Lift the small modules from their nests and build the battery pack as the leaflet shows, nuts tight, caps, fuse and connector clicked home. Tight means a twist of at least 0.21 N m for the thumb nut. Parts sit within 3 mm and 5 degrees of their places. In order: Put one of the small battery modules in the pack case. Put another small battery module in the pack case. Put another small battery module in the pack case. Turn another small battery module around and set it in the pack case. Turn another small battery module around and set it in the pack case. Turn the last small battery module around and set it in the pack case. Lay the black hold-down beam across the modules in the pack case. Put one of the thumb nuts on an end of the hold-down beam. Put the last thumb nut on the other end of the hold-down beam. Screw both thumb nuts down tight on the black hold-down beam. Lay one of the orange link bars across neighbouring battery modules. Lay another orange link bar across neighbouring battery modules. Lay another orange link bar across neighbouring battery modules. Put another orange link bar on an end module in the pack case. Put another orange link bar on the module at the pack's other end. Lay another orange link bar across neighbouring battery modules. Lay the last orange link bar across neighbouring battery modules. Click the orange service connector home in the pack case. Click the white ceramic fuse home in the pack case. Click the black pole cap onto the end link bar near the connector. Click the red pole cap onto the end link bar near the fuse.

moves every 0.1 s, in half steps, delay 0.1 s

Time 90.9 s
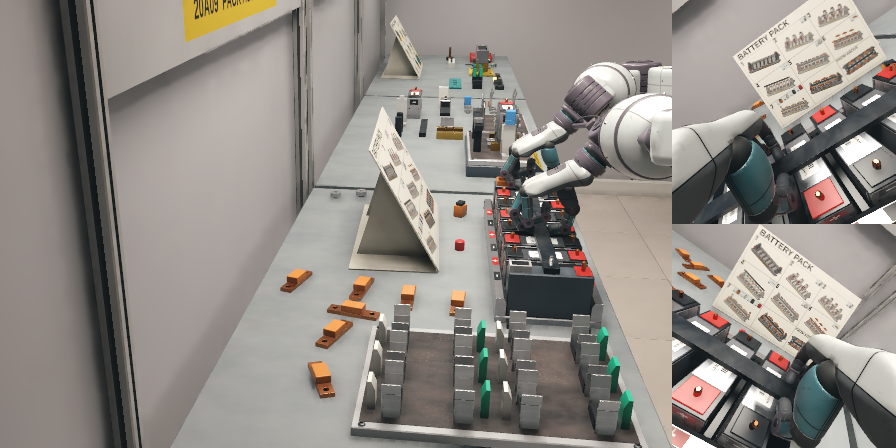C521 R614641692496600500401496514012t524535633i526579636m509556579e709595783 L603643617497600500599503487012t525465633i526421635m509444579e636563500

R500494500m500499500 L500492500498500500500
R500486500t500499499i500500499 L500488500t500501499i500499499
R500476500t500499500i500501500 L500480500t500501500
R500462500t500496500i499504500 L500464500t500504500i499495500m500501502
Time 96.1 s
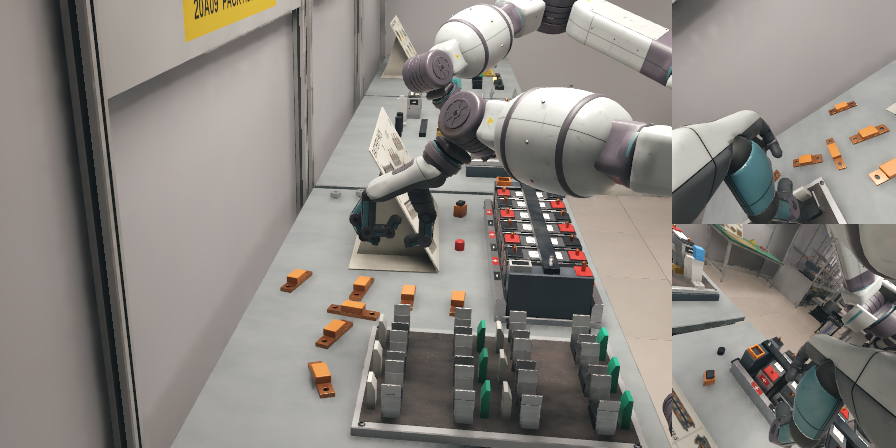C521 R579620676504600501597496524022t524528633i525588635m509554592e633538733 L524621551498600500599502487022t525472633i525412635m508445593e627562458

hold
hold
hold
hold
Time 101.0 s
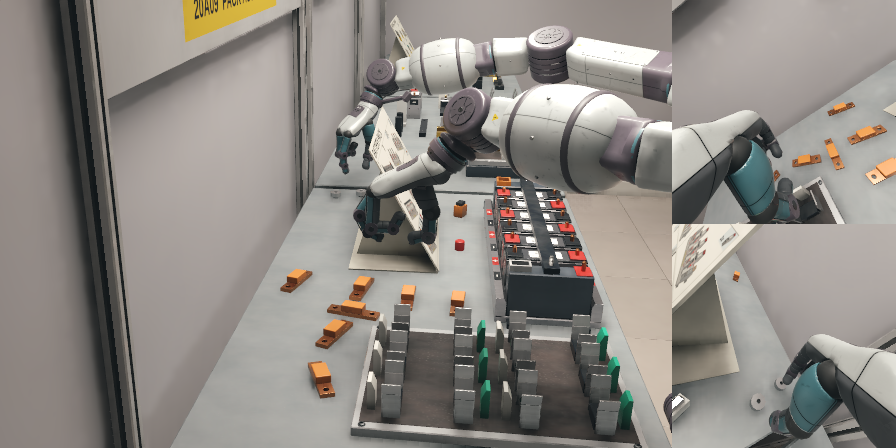C521 R513647759500600499420500440029t522523653i522592655m509554593e637572747 L525621551497600500599503487022t525472633i525412635m508445593e627562459

hold
hold
R507516489t500502500i500498500
R515528481t500503500e521492514
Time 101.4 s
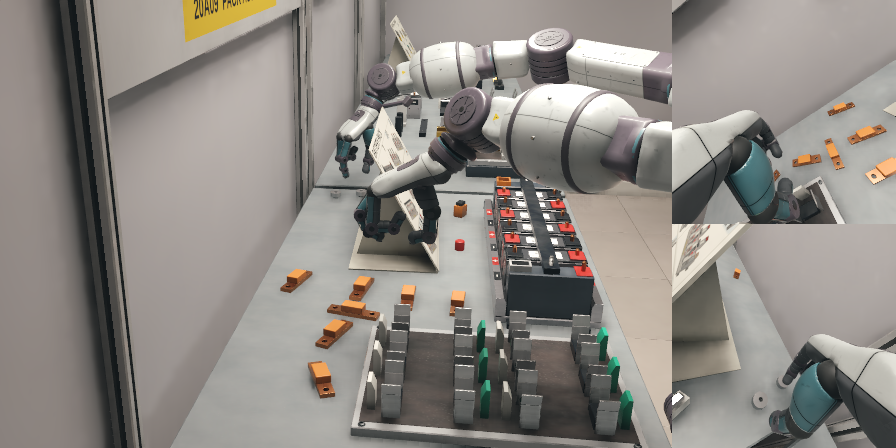C521 R514648759499600500420499440029t522523653i522592655m509554593e638572748 L525621551497600500599503487022t525472633i525412635m508445593e627562459

R518538479t500507499i500494499m500500497e519494515
R517538483t500501500i500499500m499500500
R509542489m500500501
R504540498t500499500i500500501
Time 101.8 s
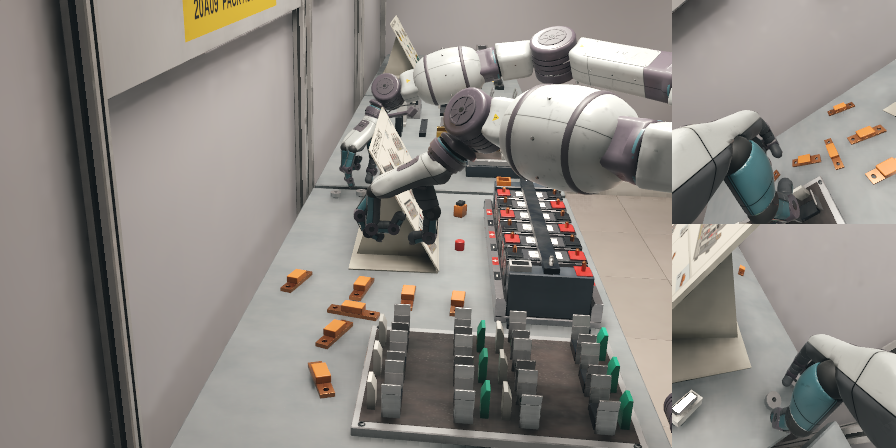C521 R517656755500600500420500440023t522527653i522588654m508554592e641572750 L525621551497600500599503487022t525472633i525412635m508445593e627562459

R500528500t500504500i500496500
R500512500t500505500i501495500
Ri501494500
Rt500504500
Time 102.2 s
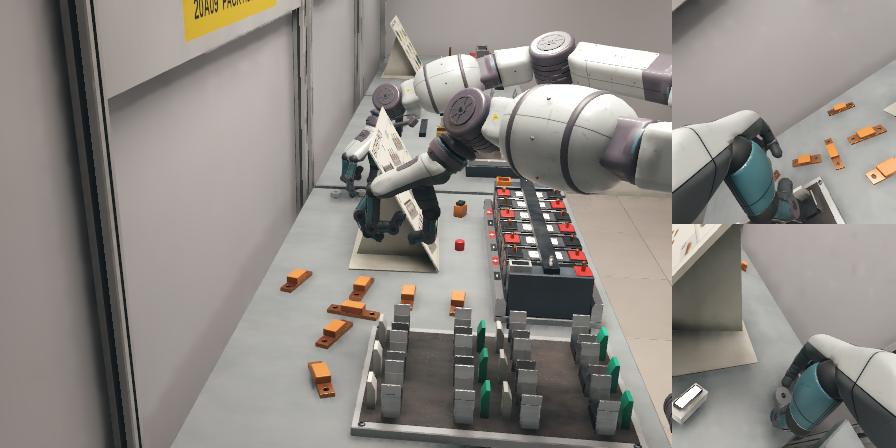C521 R517660755499600500420499440019t522531653i523586655m509554593e640574750 L525621551497600500599503487022t525472633i525412635m508445593e627562459

Rt499504500i500495500
Ri500495500
Rt500504500i501494500
Rt501502499i501497499m500500499
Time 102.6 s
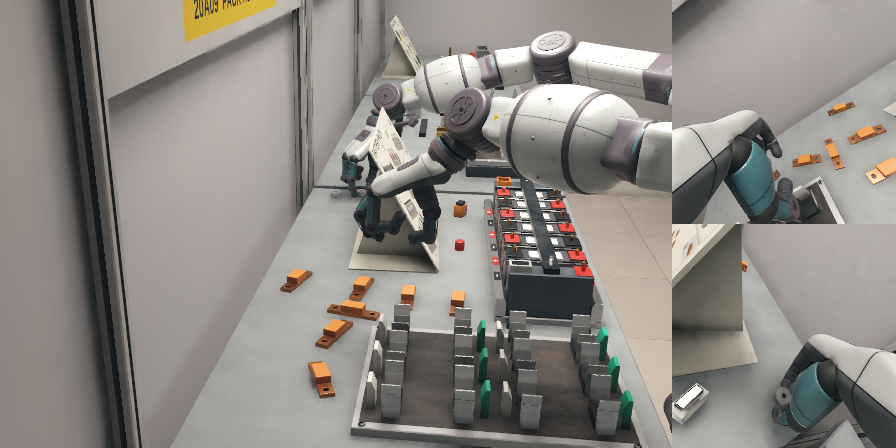C521 R517660755499600500420499440013t521534653i523581656m509554593e640574750 L525621551497600500599503487022t525472633i525412635m508445593e627562459

Rt501507498i501493497m500500497
Rt501511497i501489496m500499496
Ri501489497m500500496
Rm500500496
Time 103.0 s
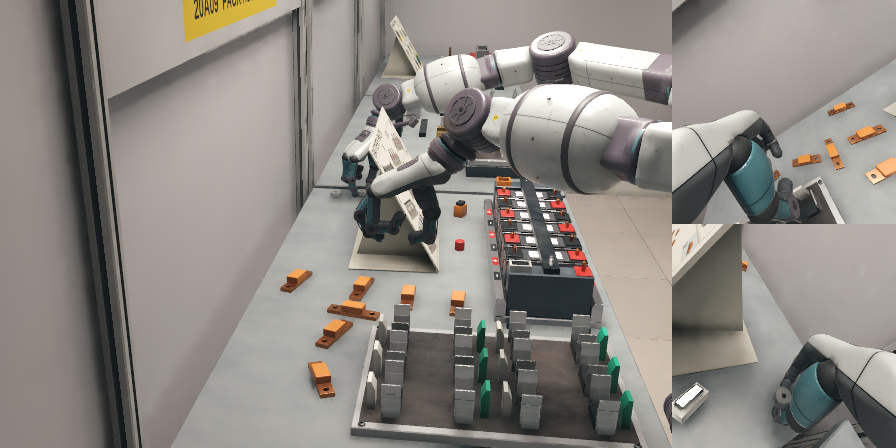C521 R517660755499600500420499440011t522535653i523579654m509554589e640575750 L525621551497600500599503487022t525472633i525412635m508445593e627562459

R500484500m500500496
R500458500m500500496
R500418500
R500384498m500500496
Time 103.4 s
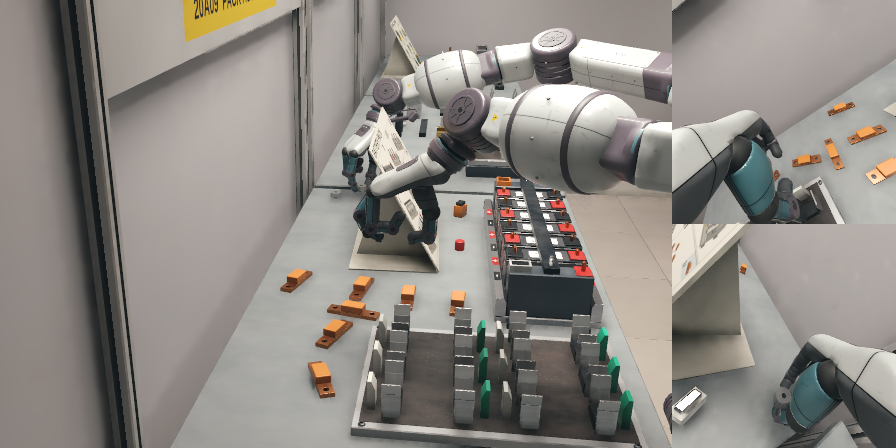C521 R517652755499600500420499440011t522535653i523579654m509554584e642570751 L525621551497600500599503487022t525472633i525412635m508445593e627562459

R500362498
R500356498m500500496e512446501
R500360500
R500368500500498500500m500501498
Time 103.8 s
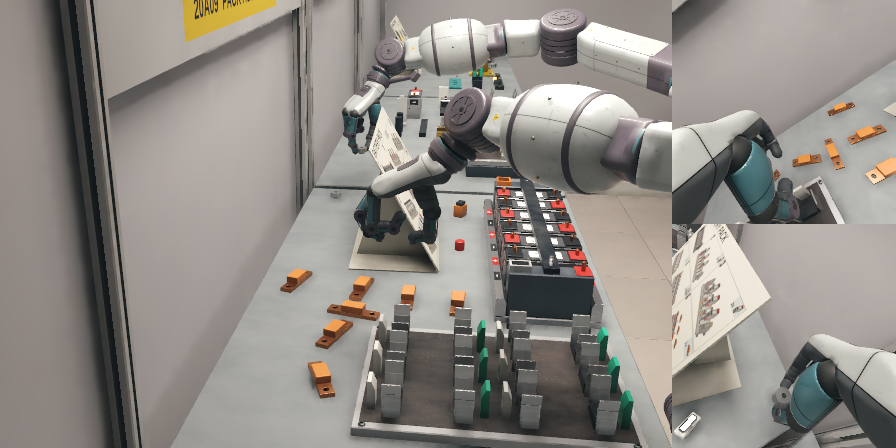C521 R517622755499600500420499440011t522535653i523579654m509554580e645558751 L525620551497600500599503487022t525472633i525412635m508445593e627562459

R517384491500486500500
R548404476500468498500
R583428463500450498500
R609452451500432498500
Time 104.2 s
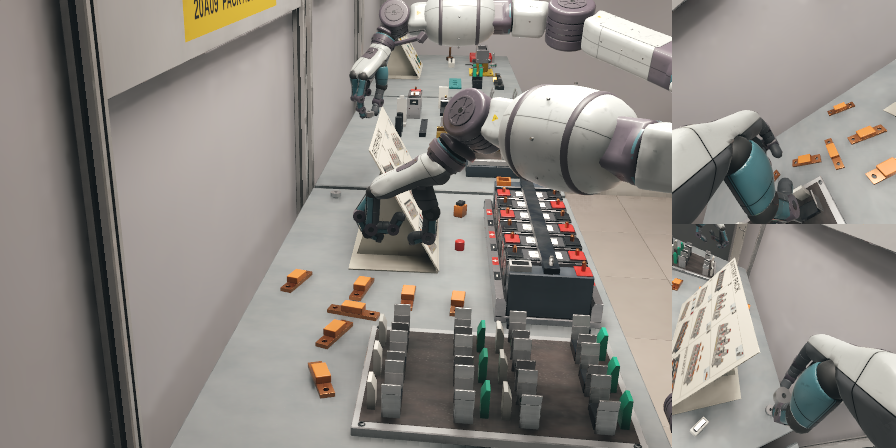C521 R527602750499600501434500425012t522535653i523579654m509555579e651550753 L525621551497600500599503487022t525472633i525412635m508445593e627562459

R624472444498420498500e550494530
R630490438498414498500e548498528
R629502434498414496500e544502525
R629512434498414496500
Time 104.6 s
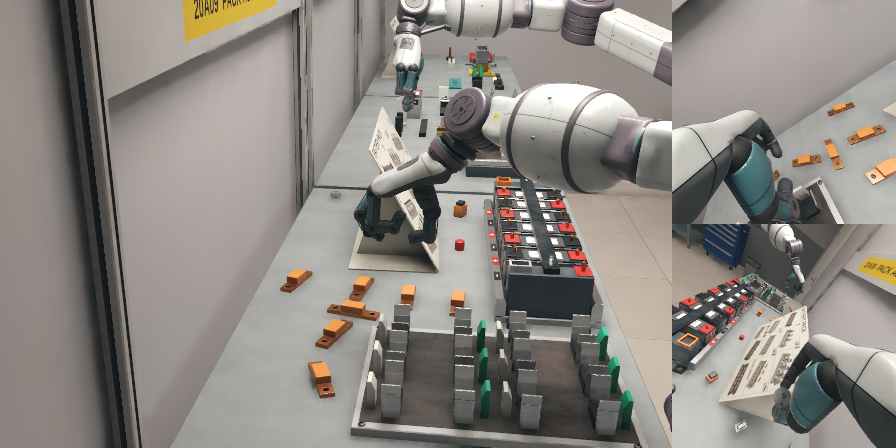C521 R553598738497600501487501401012t522535653i523579654m509555579e663549760 L525621551497600500599503487022t525472633i525412635m508445593e627562459

R627518434498414494500
R627526434500412494500
R625532432500412494500e527510514
R623538430500414494500e525508512
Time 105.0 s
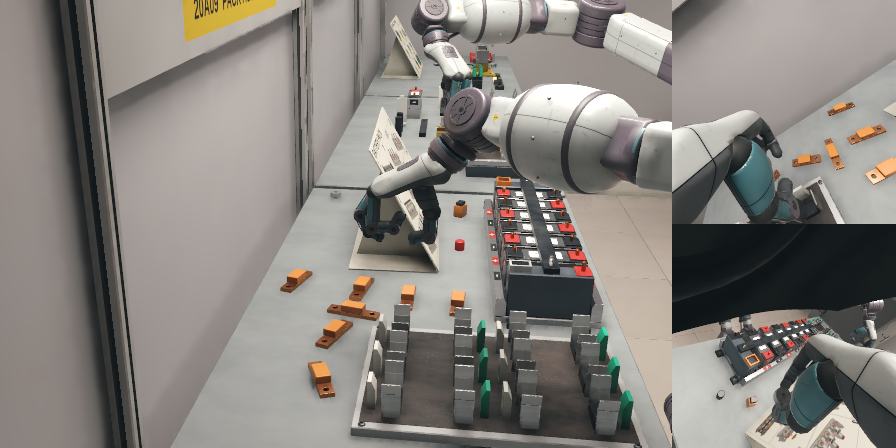C521 R580603724497600501548503412012t522535653i523579654m509555579e672552765 L525621551497600500599503487022t525472633i525412635m508445593e627562459

R619544429498416496500e521510510
R617554429498416496500e515516509
R611562431500418494500e504518506
R603572434500424494500e496508500
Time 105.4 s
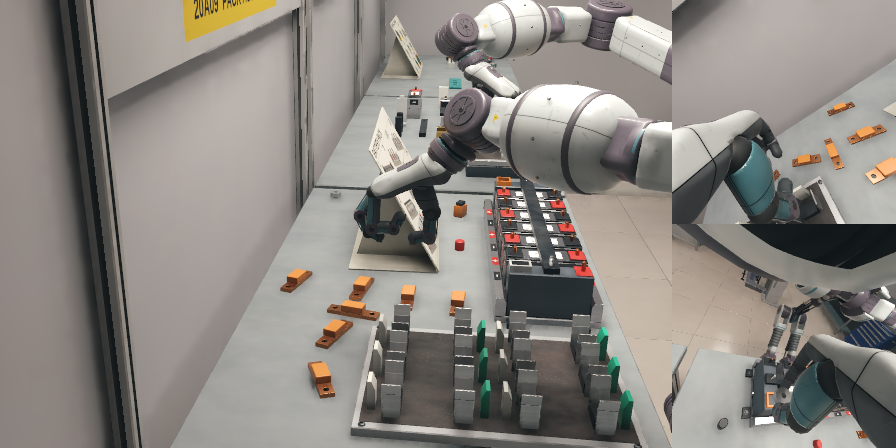C521 R604614710497600501589503455012t522535653i523579654m509555579e676555767 L525621551497600500599503487022t525472633i525412635m508445593e627562459

R582576445500438496500e492506499
R553568464500460496500e490508499
R527548482498480496500
R510522493
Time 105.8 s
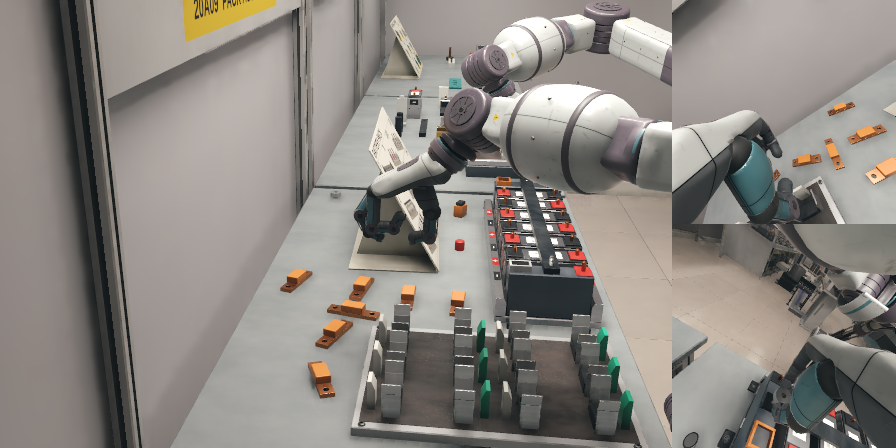C521 R616627701499600501599501485012t522535653i523579654m509555579e674557767 L525621551497600500599503487022t525472633i525412635m508445593e627562459

hold
R502500500
hold
hold
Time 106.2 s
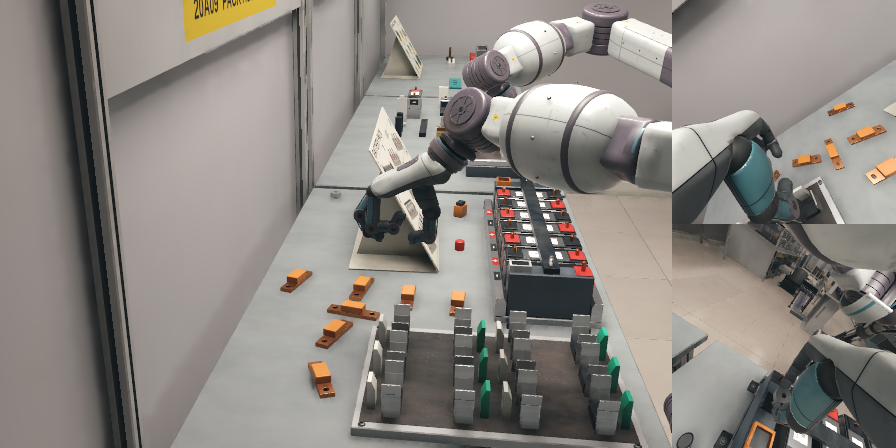C521 R616628701499600500599501486012t522535653i523579654m509555579e674557767 L525621551497600500599503487022t525472633i525412635m508445593e627562459

hold
R498502500498500500500
R498504502496500500500
R498508502496500500500
R500510500
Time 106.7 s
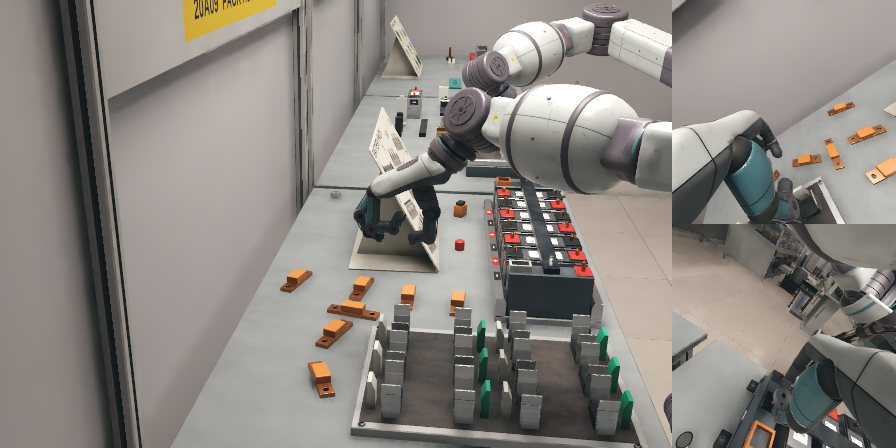C521 R616629701499600498599501486012t522535653i523579654m509555579e675558767 L525621551497600500599503487022t525472633i525412635m508445593e627562459

R500510500
R500508500
R500508500
R500508500
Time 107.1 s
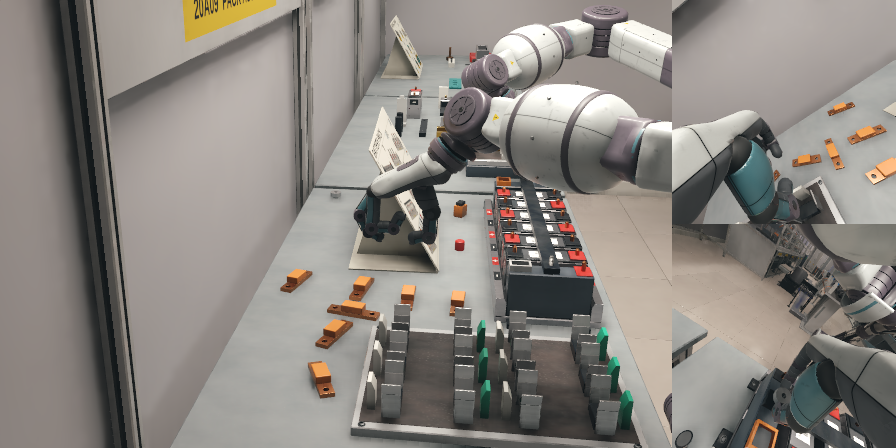C521 R616631701499600498599501486012t522535653i523579654m509555579e674559767 L525621551497600500599503487022t525472633i525412635m508445593e627562459

R500510500
R500510500
hold
R500500500
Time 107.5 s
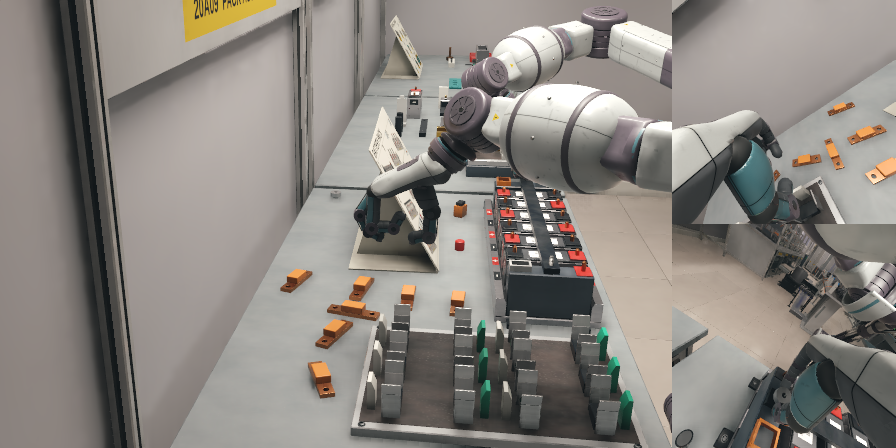C521 R616632701499600498599501486012t522535653i523579654m509555579e674559767 L525620551497600500599503487022t525472633i525412635m508445593e627562459

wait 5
R500500500t500506499i501494499
R500498500t500501500i500499500
R500496500t500499500i500501500
R500492500
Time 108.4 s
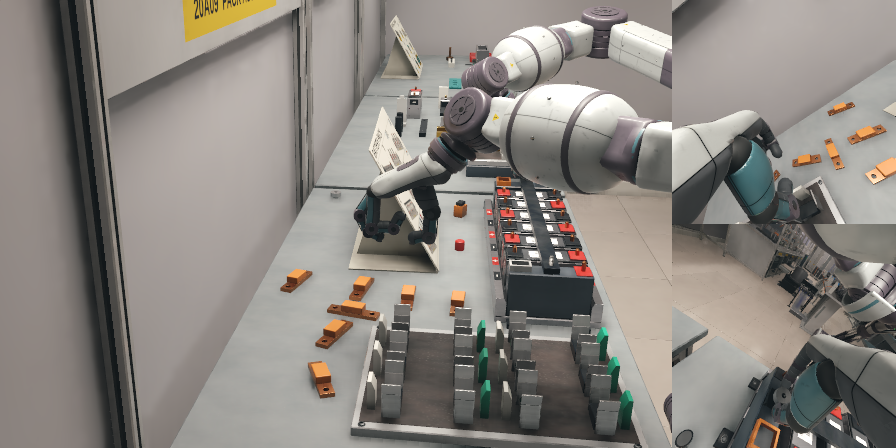C521 R616632702499600498599501486013t522534653i523580655m509555579e674559767 L525621551497600500599503487022t525472633i525412635m508445593e627562459

R500468500t500499500i500501500
R498438500500502500500t500501500i500499500
R487406511500514500500t500498500i499502500m500500502e514472499
R470386526500528500500t500494500i499507500m500499507e518464499
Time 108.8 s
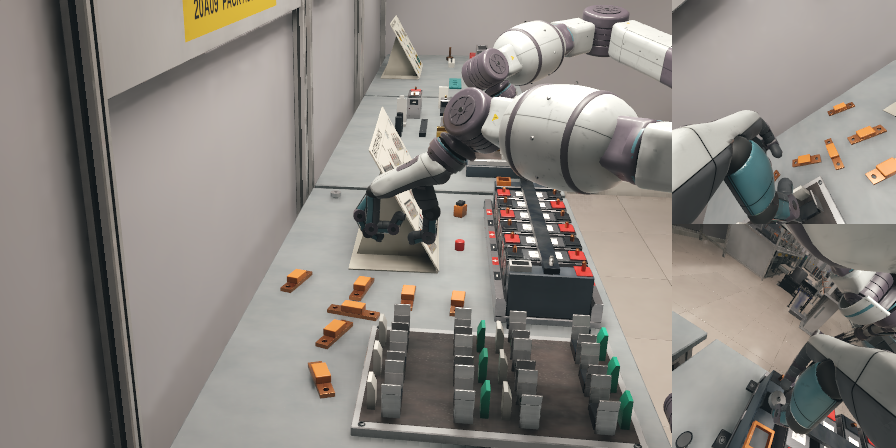C521 R616623702499600498599501484014t521533653i523581655m509555579e676556767 L525621551497600500599503487022t525472633i525412635m508445593e627562459

R443388547500548500500t500490500i499511500m500498509
R423404564500566500500t500493500m500499509
R404428578500580498500m499501506
R394446582500588498500m499501504e496484494
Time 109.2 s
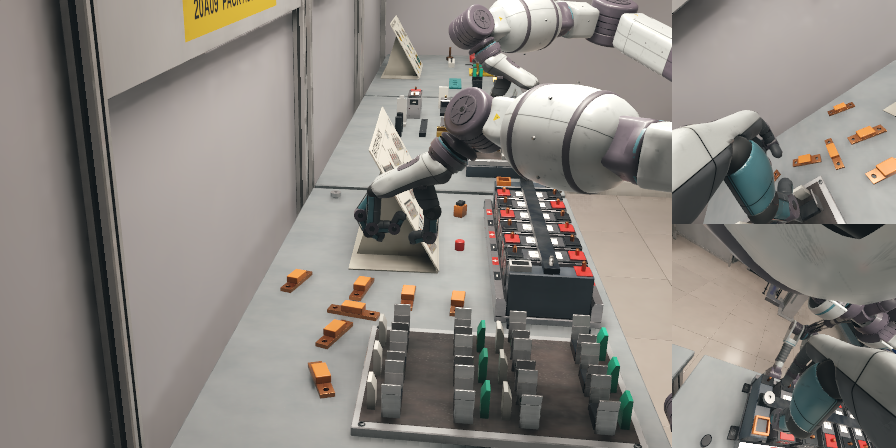C521 R603600712498600498585501448027t521525653i522591655m509553589e678551767 L525621551497600500599503487022t525472633i525412635m508445593e627562459

R386464581502592500500e487484491
R382474579502594502500e479486490
R378488576502592502500m500500501
R373496574502590502500e465504489
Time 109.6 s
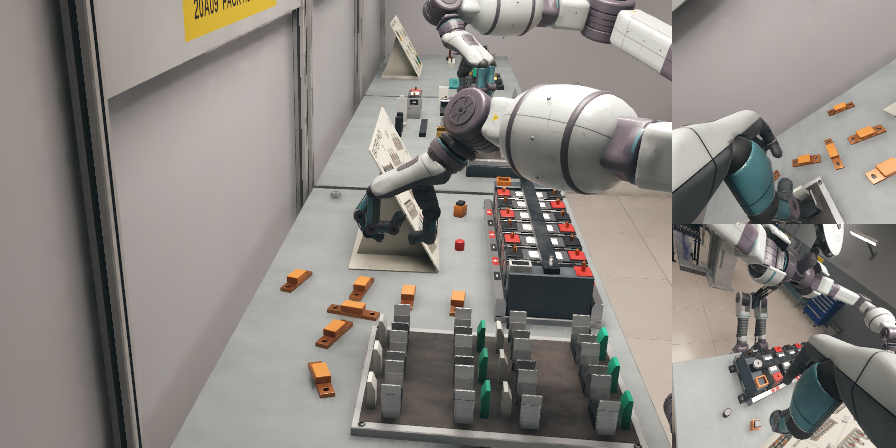C521 R579593729499600499535499406029t521524653i522592655m508554592e673549764 L525621551497600500599503487022t525472633i525412635m508445593e627562459

R371510568502588502500e461516489
R368520562502586502500e459512485
R366532557502582502500e454504477
R368538550502580504500
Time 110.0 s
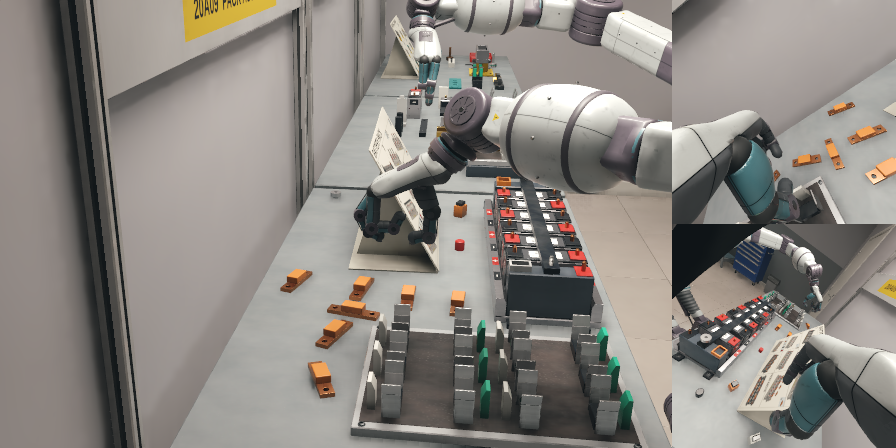C521 R552595743500600499474499404029t521524653i522592655m508554593e663550760 L525621551497600500599503487022t525472633i525412635m508445593e627562459

R369550542502574504500
R370558536502568504500
R376574530502562504500
R382586525504556504500
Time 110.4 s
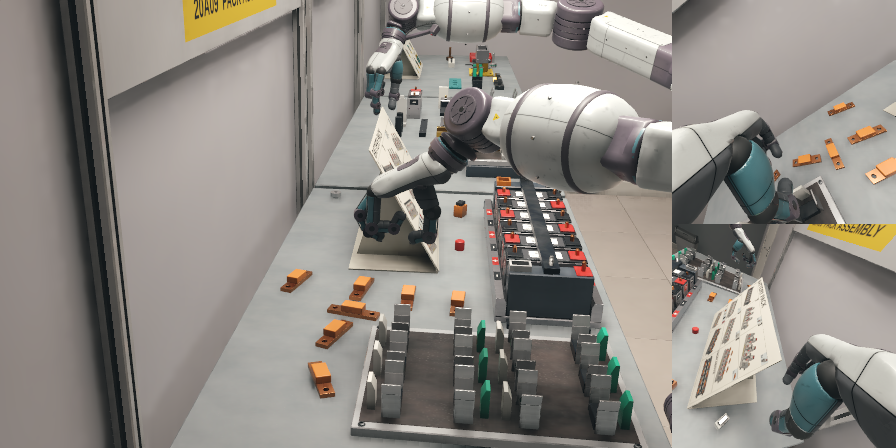C521 R525605751501600498430499429029t521524653i522592655m508554593e648554752 L525620551497600500599503487022t525472633i525412635m508445593e627562459

R393600518504548504500
R407612511504542504500
R426624508502532504500
R446626506502522504500
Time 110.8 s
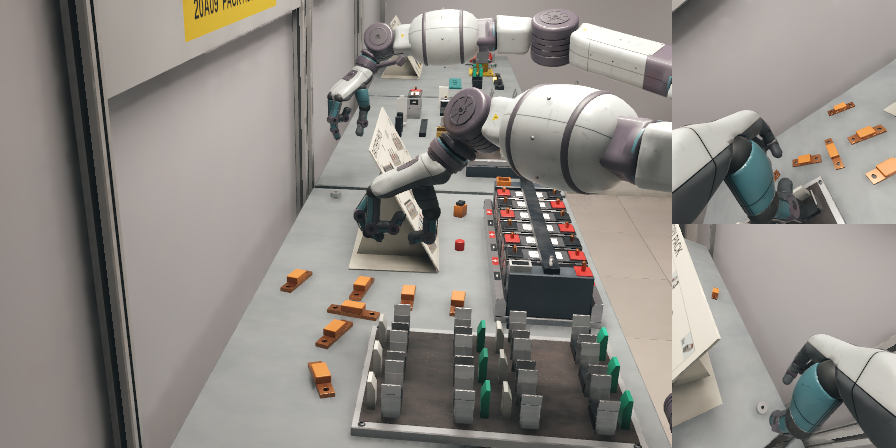C521 R504626754501600499410500456029t521524653i522592655m508554593e632565742 L525621551497600500599503487022t525472633i525412635m508445593e627562459

R468608504502512504500e472548476
R486578501502506504500e487532491
R496540500
hold
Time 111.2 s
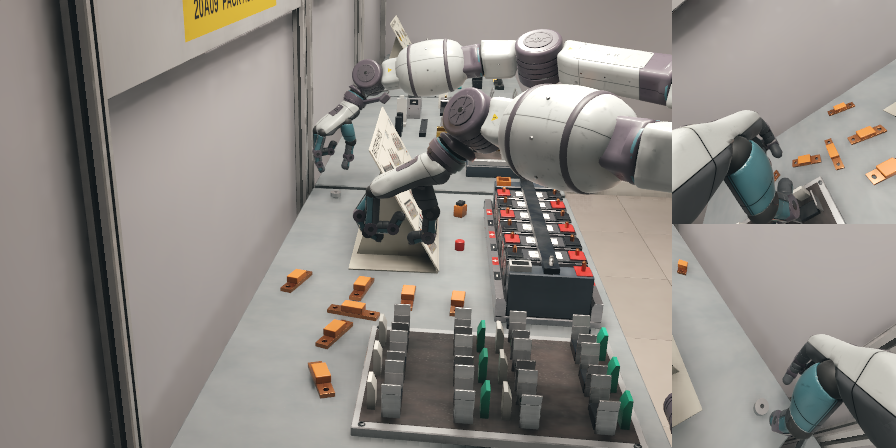C521 R498645755499600499407499463029t521524653i522592655m508554593e628573738 L525621551497600500599503487022t525472633i525412635m508445593e627562459

hold
R500502500502500500500
hold
R500504498t500501500i500498500
